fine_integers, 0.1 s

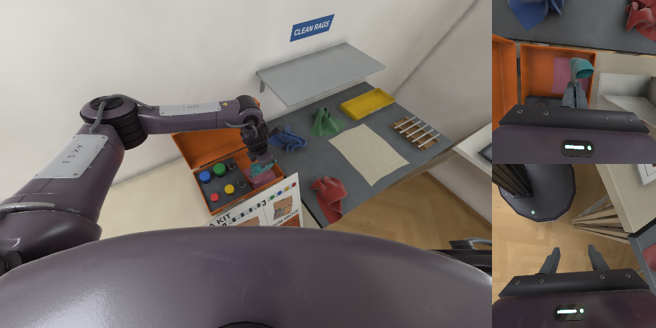R 103 -338 -10, 20 15 -97, 98 -2 20, 55. L 461 -71 147, 11 -22 -97, -87 -49 1, 3. Base. Head 0 60. Camera 120 -3 727, 49 0 -87, 0 -100 0
10264,-33765,-983,21813,21737,3942,5473,46120,-7125,14682,25761,-15144,3143,293,0,0,0,11,10507

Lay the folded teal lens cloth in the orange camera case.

10285,-33774,-970,21813,21741,3932,5473,45742,-7354,13367,25440,-14818,2604,171,-2,-3,0,20,10503
